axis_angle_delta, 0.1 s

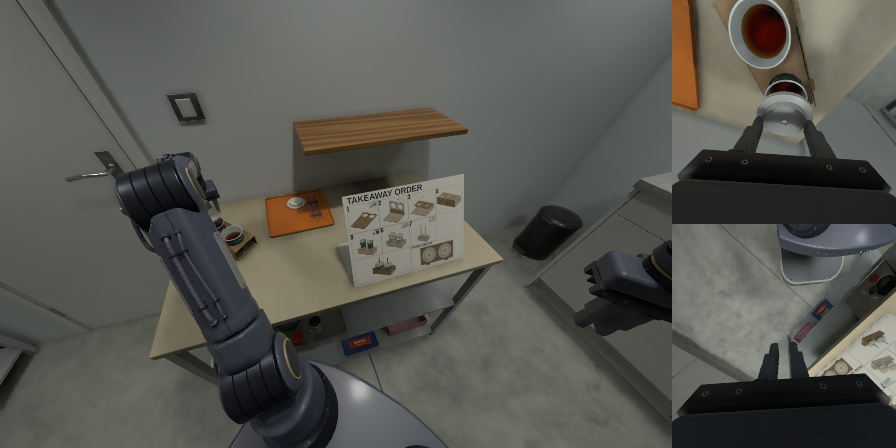R 356 -233 318, 0 0 -100, 0 100 0, 14. L 335 731 142, 14 31 -94, -91 41 0, 58. Base. Camera 43 41 665, 62 35 -70, 49 -87 0

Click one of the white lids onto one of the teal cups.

right position: 0.0 0.0 0.0
left position: -0.4 0.1 -1.5; rotation: -0.38 -0.92 0.00 3.7; gripper: 5.6
base: 0.0 0.0 0.0
